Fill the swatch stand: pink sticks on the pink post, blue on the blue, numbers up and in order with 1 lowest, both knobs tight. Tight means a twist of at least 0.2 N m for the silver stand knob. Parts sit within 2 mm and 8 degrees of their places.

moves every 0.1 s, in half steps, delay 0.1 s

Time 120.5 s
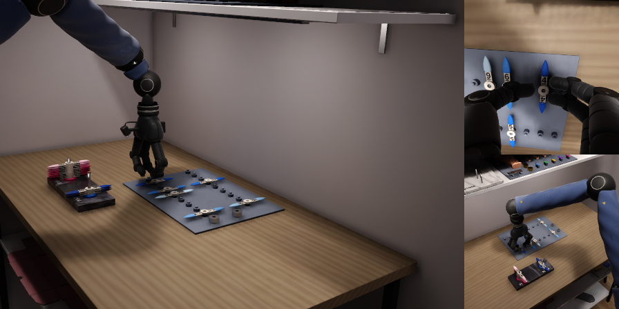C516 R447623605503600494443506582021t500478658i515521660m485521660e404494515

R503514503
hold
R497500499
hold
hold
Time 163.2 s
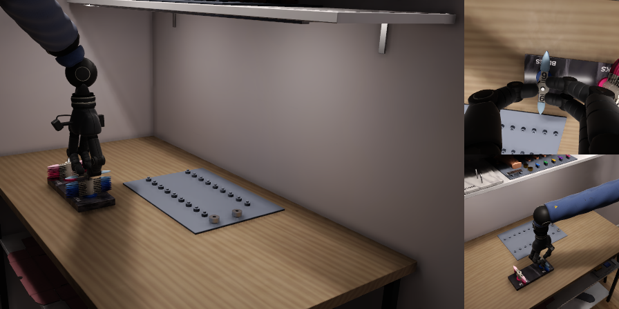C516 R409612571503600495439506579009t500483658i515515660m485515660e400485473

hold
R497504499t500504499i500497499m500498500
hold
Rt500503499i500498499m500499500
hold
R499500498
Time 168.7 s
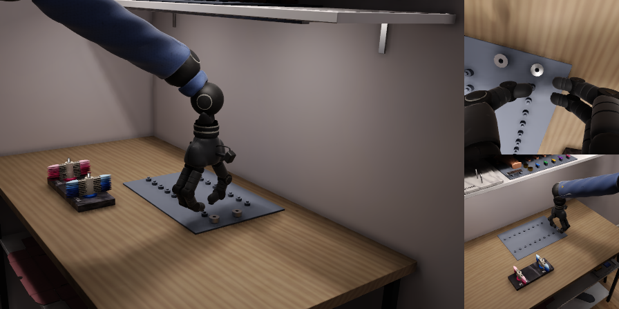C516 R490622544499600500446499416031t500473658i515526660m485526660e402486485

R510512494501456497500
R500500500501482497500
hold
R497496499
R497500499
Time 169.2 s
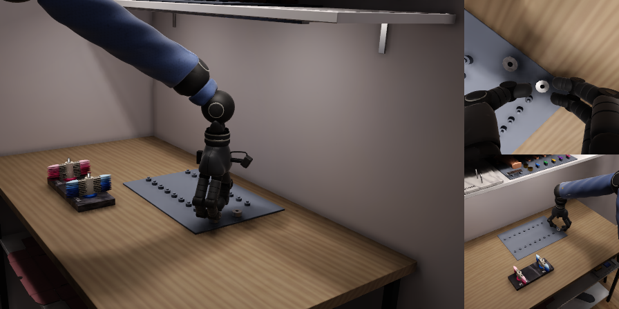C516 R492624543500600500464500407031t500473658i515526660m485526660e401486488

R497508499
R496516500
R494520500
R494518500
R496510500
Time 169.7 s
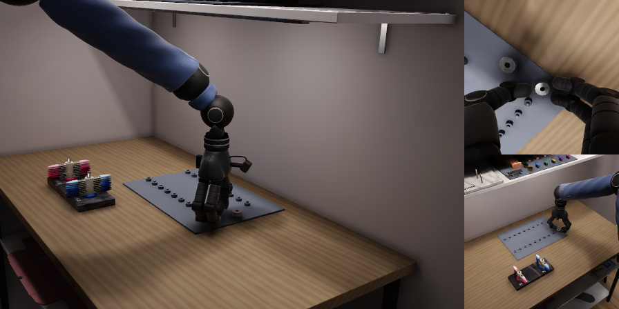C516 R492628544500600500464500407031t500473658i515526660m485526660e403488488

hold
hold
hold
Rt500509501i500492501m500491500
Rt500501500i500499500m500499499
Rt500503499i500498499m500498499
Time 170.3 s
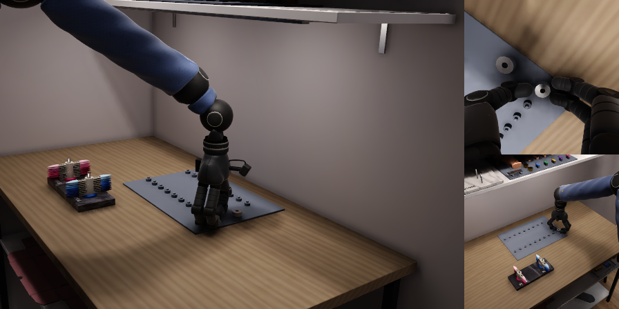C516 R492629544500600500464500407023t500477659i515523660m485522660e403488488

Rt500502500i500495500m500495500
Rt500503500i500495500m500496500
Rt500503501m500496501
Rt500503500i500495500m500495500
Rt500503500
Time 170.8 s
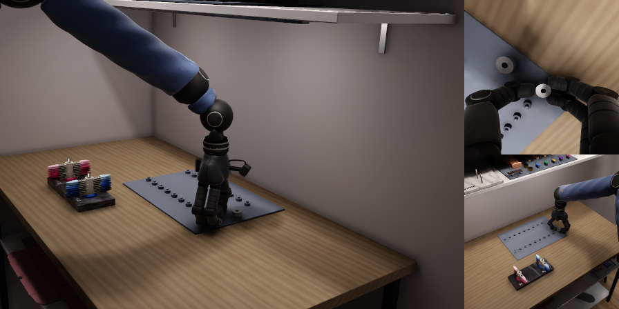C516 R492629544500600500464500407015t500480659i515518660m485518660e403488488

Rt500500499i500499499m500499499
Rt500502497i500498498m500499498
Rt500504496i500497497m500497497
Rt500504497m500497498
Rt500505499i500495499m500496499
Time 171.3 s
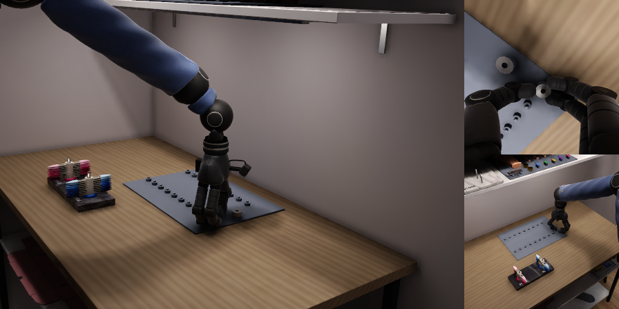C516 R492629544500600500464500407014t500481657i515517659m485517659e403488488

hold
hold
Rt500505498i500495498m500496499
hold
hold
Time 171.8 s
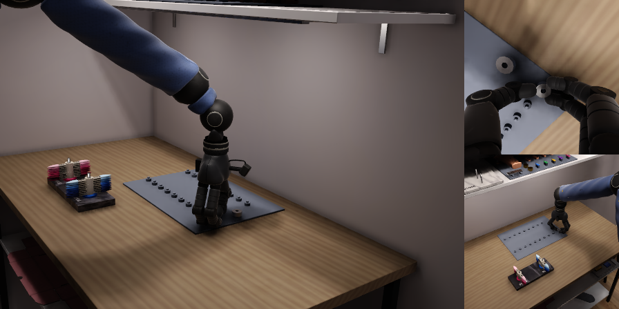C516 R492629544500600500464500407013t500481658i515517660m485516660e403488488

R497492499
R497484499
R490474502
R477466511
R454462525500488500500
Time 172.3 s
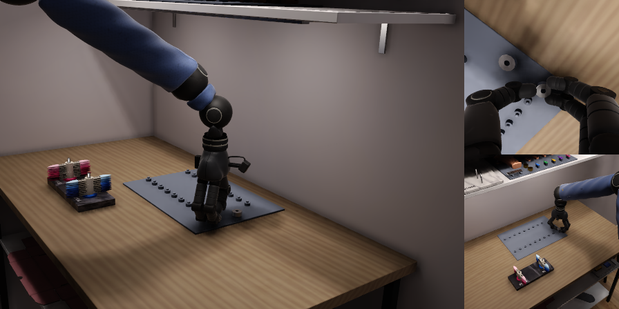C516 R489624545500600500465500406013t500481658i515517660m485516660e401486487

R430464540498468501500
R409470548498450501500
R405472552500444500500e478474500
R405474552501444502500e497496471
R406474552501444502500e510512460
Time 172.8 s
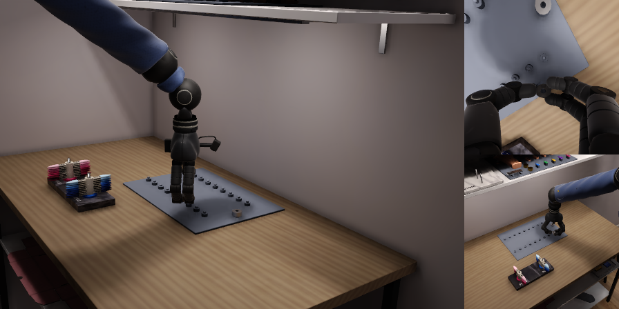C516 R468618557500600500504500400013t500481658i515517660m485516660e393476486

R406474552501444502500e513514467
R405472552501444502500e511512479
R403472553498444501500e504504494
R403474553498444501500e503504501
R405474554499446503500e506508504
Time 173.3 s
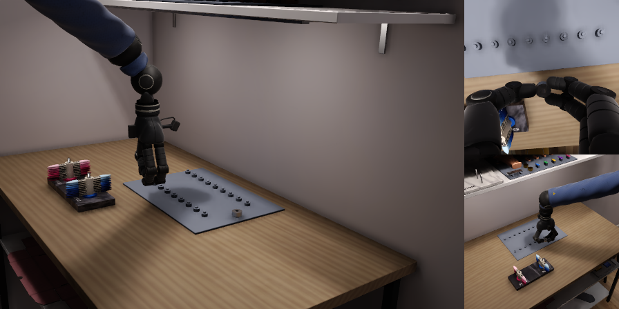C516 R444612570501600499553499415013t500481658i515517660m485516660e393476481

R406478552501446502500e515516500
R405482552501444502500e508506514
R403488553501444502500e509508522
R403490555499446503500e509510529
R403492555501446502500e501502536
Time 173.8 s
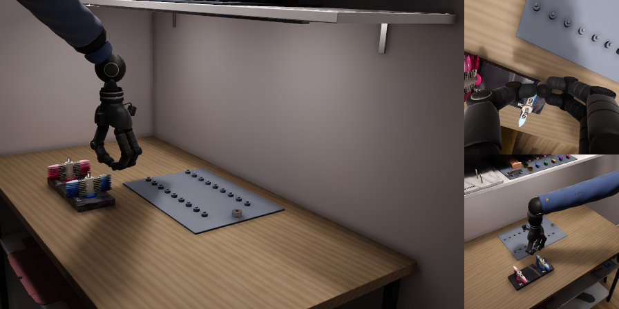C516 R419608584501600500587499451013t500481658i515517660m485516660e394477484

R403492553501444502500e502502538
R402490551501444502500t500505498i500494497m500496498e508508538
R406492552501444502500e500502543
R410492550501446502500e501504547
R422496541501446502500e509514539
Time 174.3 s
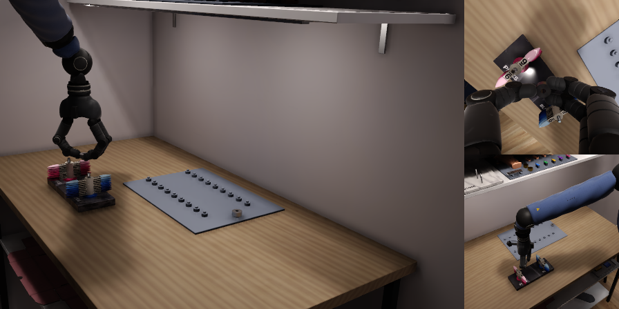C516 R395607598501600500600499499013t500481658i515517660m485516660e392475496

R444504528501444502500e508512531
R470508516501456502500
R486502508501478502500
hold
hold
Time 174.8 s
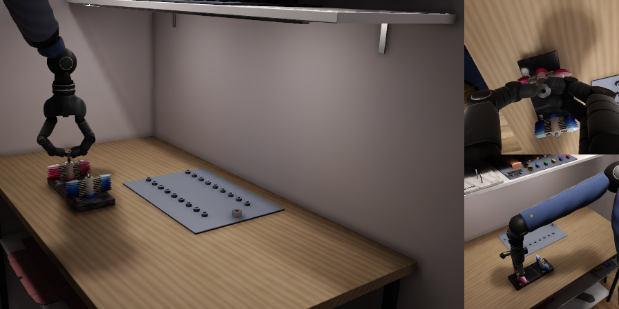C516 R387608602500600500596500529013t500481658i515517660m485516660e392475500

hold
R497498499
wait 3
R497498497
R497500497
R497504497
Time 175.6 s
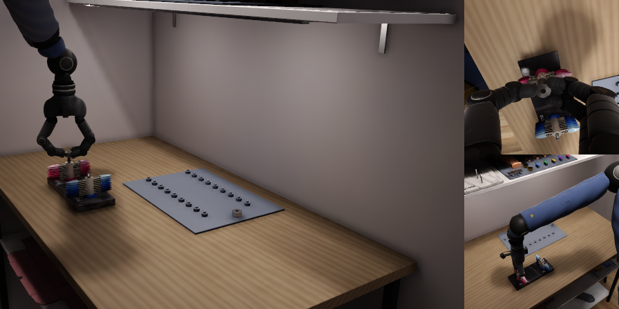C516 R387608602500600500596500529013t500481658i515517660m485516660e392476500

R497506497
R497508499
R497508499
R497508499
R497504499
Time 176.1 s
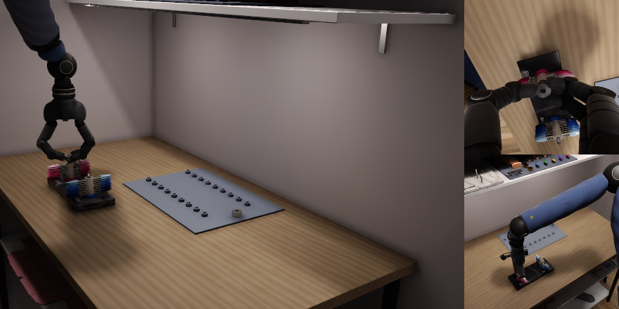C516 R387611602500600500596500529012t500481658i515516659m485516659e393477501

hold
R499500498500506500500
R497500499500540500500
R497500499500576500500
R498500501500596500500
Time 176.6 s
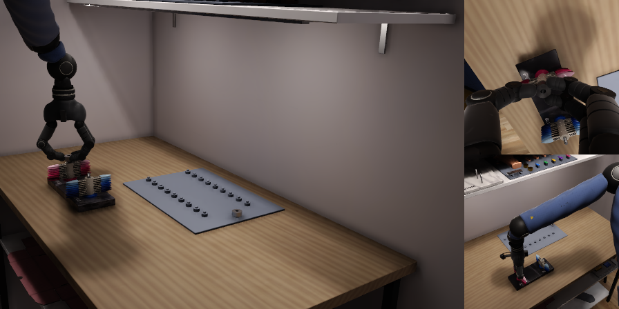C516 R387611602500600500600500502012t500481658i515516659m485516659e395478501

R500500500500602500500
R500500500500602500500e528534495
R500500500500602500500
R500500500500602500500
R499500498500602500500
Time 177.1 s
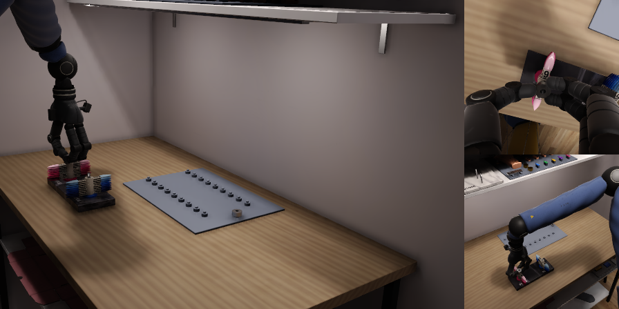C516 R387611603499600500564500423012t500481658i515516659m485516659e400485500

R501500497500600500500
R501500497500600500500
R501500497500602500500e523530498
R501500497500602500500
R501500497500602500500
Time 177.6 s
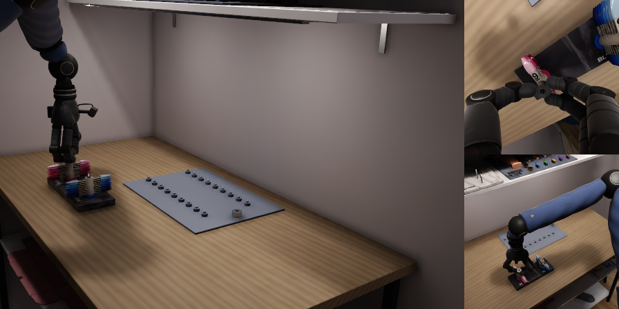C516 R388611603499600500470500404012t500481658i515516659m485516659e404490499

R500500496500602500500
R500500496500600500500e518528497
R500500496500600500500
R500500494500602500500
R500500494500602500500
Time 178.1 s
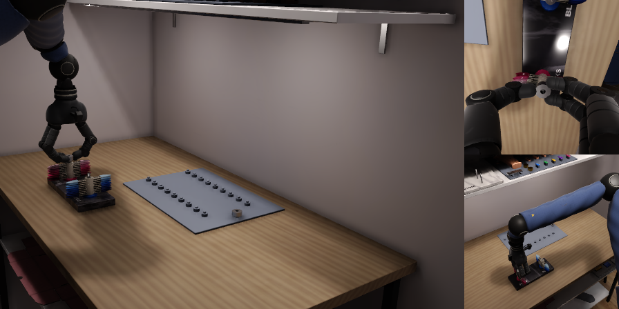C516 R388611603500600500410500456012t500481658i515516659m485516659e407495498

R500500494500602500500e517526500
R500500494500602500500
R500500494500600500500
R498500494500600500500
R498500494500602500500e514526499
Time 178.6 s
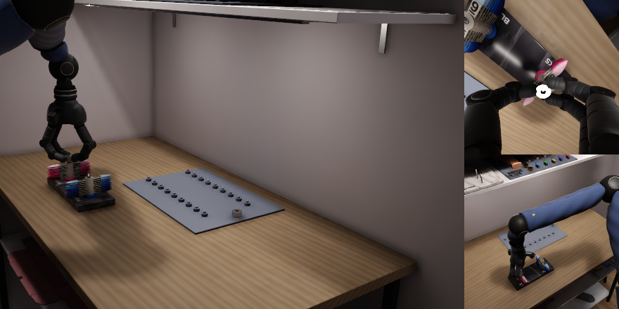C516 R388611602500600500414500551012t500481658i515516659m485516659e410499498

R496500495500602500500
R496500495500602500500
R496498495500602500500
R496500495500600500500e513522499
R496500495500600500500
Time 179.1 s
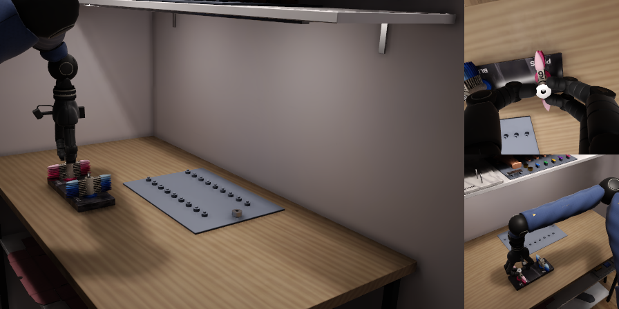C516 R388611602500600500478500598012t500481658i515516659m485516659e412502498

R496500495500602500500
R495498498500602500500
R495498498500590500500e511520500
R497500497500554500500
hold
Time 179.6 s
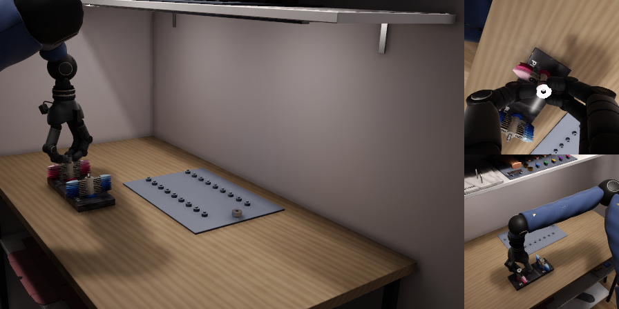C516 R387611602500600500553500585012t500481658i515516659m485516659e413505498

hold
R499500496500498500500t500504498i500495498m500496499e499498498
R499500496500494500500t500502499i500498499m500498499e495490498
Rt500499500i500501500m500501500
R499498496500490500500t500498500i500502500m500502500
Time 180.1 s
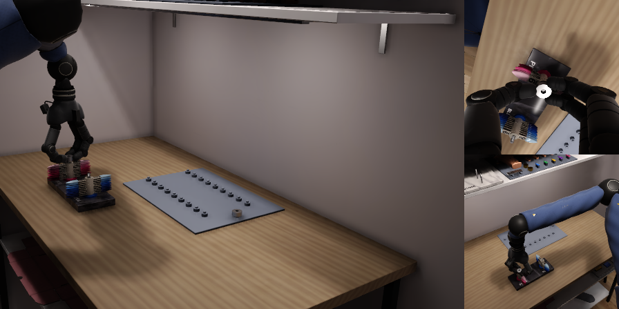C516 R387611602500600500550500586013t500481658i515517659m485517659e412503498

R499498496500458500500t500497500i500502500m500503500
R499498498500424500500t500496500i500503500m500504500
R499498498500406500500i500502500
R499496498500402500500i500502500m500503500e497494499
R499496498500400500500m500501500
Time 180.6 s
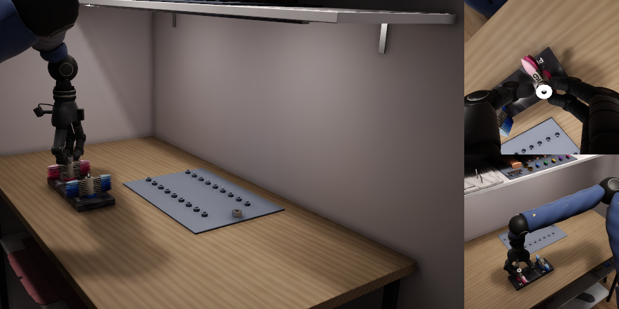C516 R387612601500600500489500599022t500477658i515522660m485522660e411501498

R500496500500400500500
R500496500500400500500
R500496500502402499500e496494500
R500498500502402499500
R498498501500400500500m500501500
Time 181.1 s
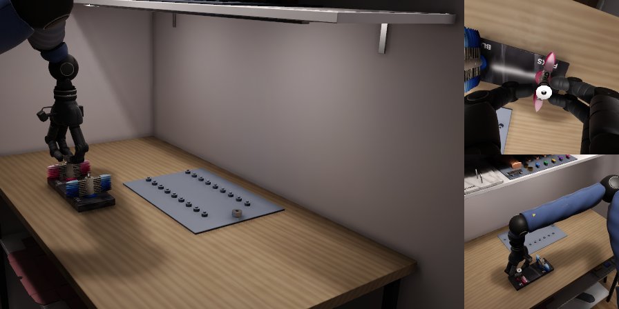C516 R388612602499600500416499554023t500476658i515522660m485522660e409497497

R498496501499402498500e491488506
R498496501499402498500
R498496501500400500500
R498496501500400500500
R498498501500402500500e494490502
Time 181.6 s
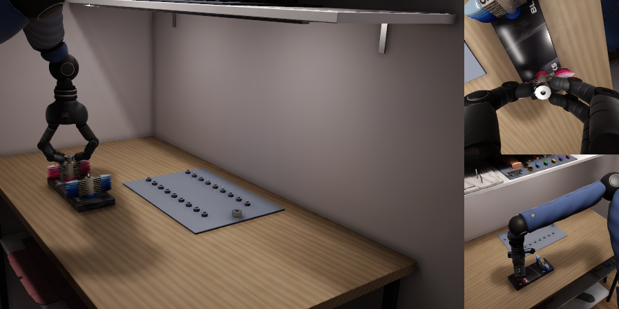C516 R388612602500600500405499467024t500476658i515522660m485523660e405492499

R496496501500402500500
R496496501500402500500
R496496500502400499500
R496496500502400499500e490488502
R496496500500400500500
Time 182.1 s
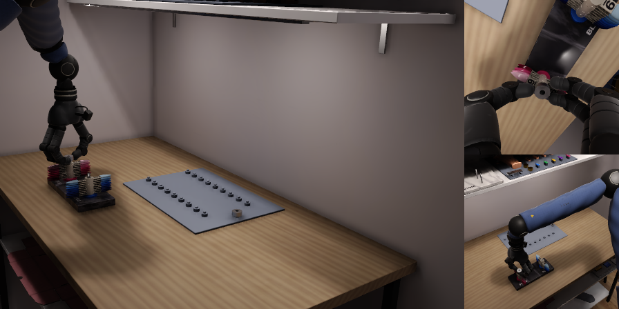C516 R388611603500600500475500403024t500476658i515522660m485523660e402487499

R496496500500398500500
R495496498500396500500e489486504
R495496498500396500500
R495498498500398500500
R497498497502396499500
